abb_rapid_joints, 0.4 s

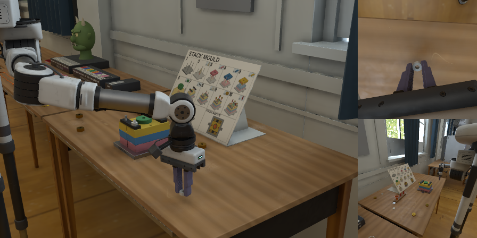R joints 87 88 -100 75 -90 80 -47, 633 -467 33, 0 -1 -100, -58 81 -1, 19. Torso joints 655. Base. Camera 384 -1382 564, 24 91 -33, 96 -26 -2
MoveAbsJ [87.1,88.2,-99.7,75.3,-90.0,80.0,-47.4], vmax, fine, tool0;
g_MoveTo 18.6;
Set_torso [655.0];
Set_base [0.0,0.0,0.0];

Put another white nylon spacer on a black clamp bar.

MoveAbsJ [88.8,91.8,-97.2,91.0,-88.8,82.8,-45.5], vmax, fine, tool0;
g_MoveTo 0.2;
Set_base [0.1,0.0,0.0];
